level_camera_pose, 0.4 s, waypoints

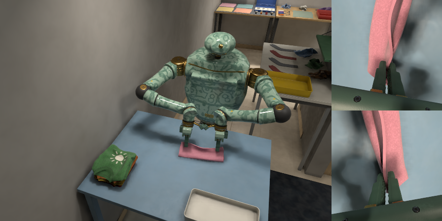R 105 1019 1025, -7 95 -29, -21 -30 -93, 7. L 281 1018 987, -6 96 -29, 20 30 93, 6. Base. Camera 1072, -1 60 80, 100 2 0
R526755506493595471479470407007 L570755497494596471520530593006 B500500500

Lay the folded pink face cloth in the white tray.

R526748505490592462480460410007 L570748495492592462519539590005
